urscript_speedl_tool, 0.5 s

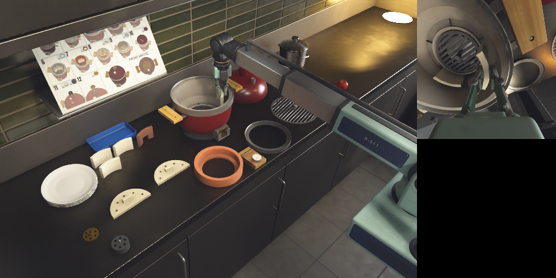R 58 858 1309, 3 100 0, 98 -3 19, 13. Base. Camera 1028, 0 65 76, 100 0 0

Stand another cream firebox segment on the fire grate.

speedl(in_tool([0.001, -0.001, 0.032, 0.00, 0.01, 0.00]), a=5)
rq_move(255)
set_base([0.000, 0.000, 0.000])
